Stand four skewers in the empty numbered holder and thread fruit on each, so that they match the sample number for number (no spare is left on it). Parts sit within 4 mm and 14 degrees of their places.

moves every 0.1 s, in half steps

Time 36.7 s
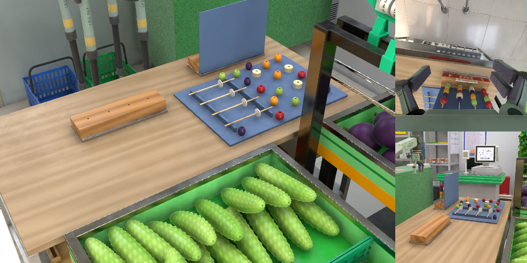C537 R481666706500600500575500566120e406635665

hold
B502501496
B506505487
B513510473
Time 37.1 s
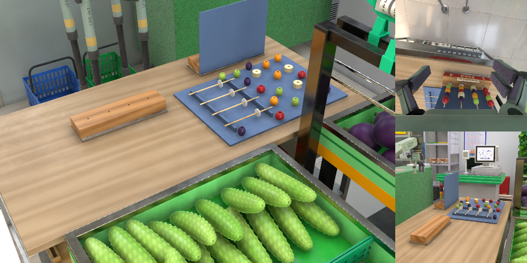C537 R481666703500600500577500564120e406635665

B520514460
B526517448
B531521438
B534523432
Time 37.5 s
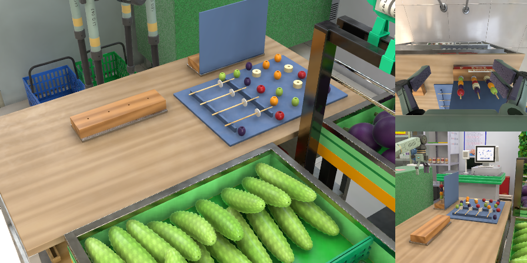C537 R481666684500600500586500551120e400635660

B536524428
B537524425
B536523428
B535523431
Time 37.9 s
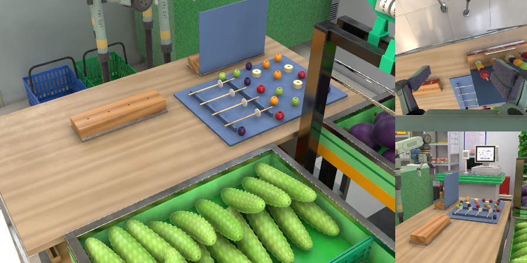C537 R475666660500600500595500531120e391635654

B532521437
B527518445
B522515455
B515511468
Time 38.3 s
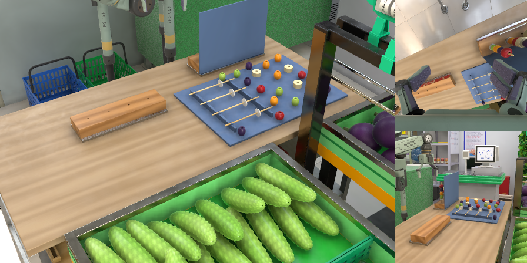C537 R467666644500600500599500516120e383635650

B508506482
hold
hold
hold
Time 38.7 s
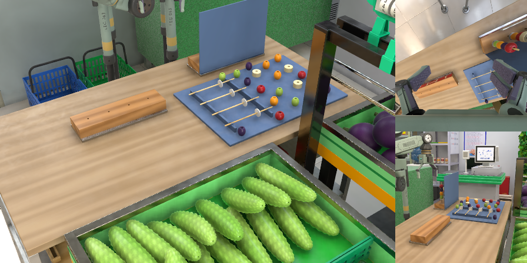C537 R466666643500600500599500514120e381635650

hold
hold
R508514482501504498460
R520532461504512495460
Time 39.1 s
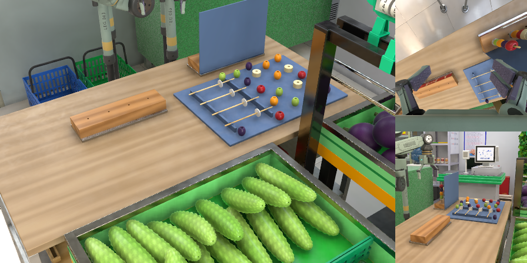C537 R467668640501600501599499512117e382636649

R533548443509530489460
R541558435514548484460e504546462
R547562436519558482460e506554459
R552562440522560481460
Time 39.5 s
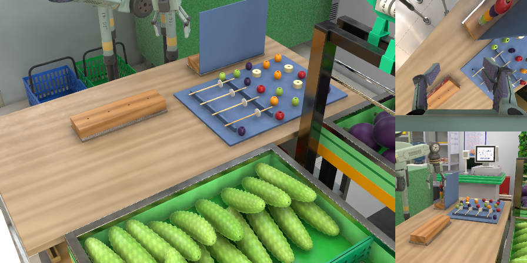C537 R476680627513599511597489477084e383643642

R556560446524560482460
R559558452527560484460e511558461
R565562455531562486460e518568456
R569562461532558488460
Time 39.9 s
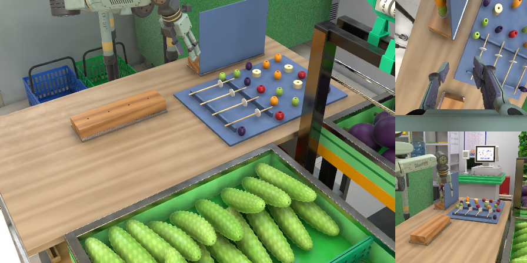C537 R489693617530593521576490436048e387654634

R577564467531554490468
R583564472528548491500
R574556479519530493500
R558544485508512497500
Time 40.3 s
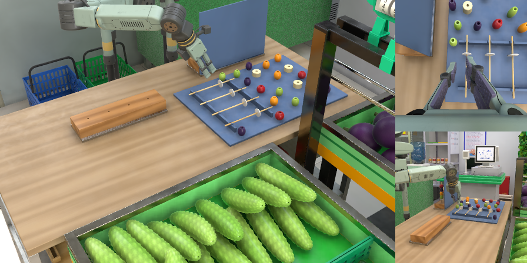C537 R505706611541587528556500417020e394662627

R536526493501504498500
R519512498
R506502501
hold
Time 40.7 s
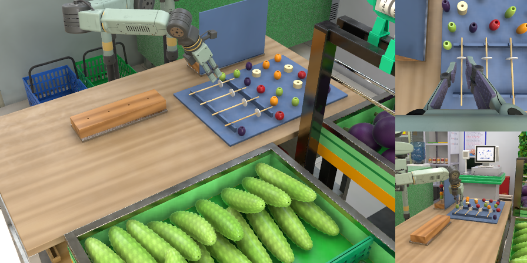C537 R509708611542587527555500416020e398664625

hold
hold
hold
R499518497
R498536495
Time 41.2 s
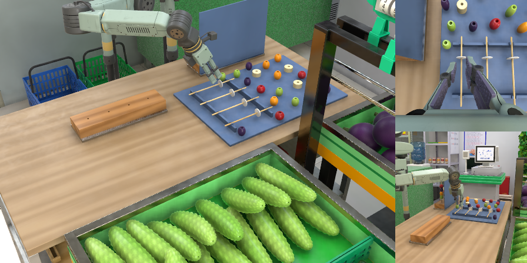C537 R508711610542587527555500416020e398664625

R499544497
R500540500
R500528500
R500518500500500500480
